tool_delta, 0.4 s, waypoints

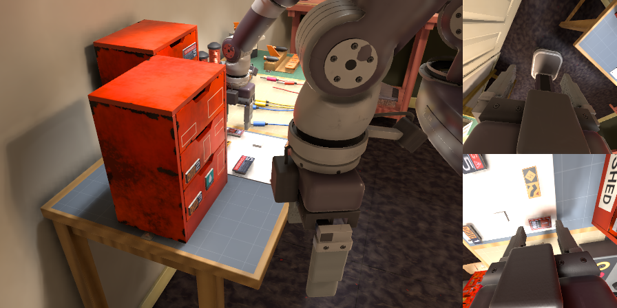R 10 543 970, -2 100 0, -92 -1 38, 62. L 85 320 290, 0 100 0, -6 0 100, 94. Base. Camera 591, 0 56 83, 100 1 0

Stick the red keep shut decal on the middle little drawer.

R501502503501500500500 L500500500500500500500 B500500500
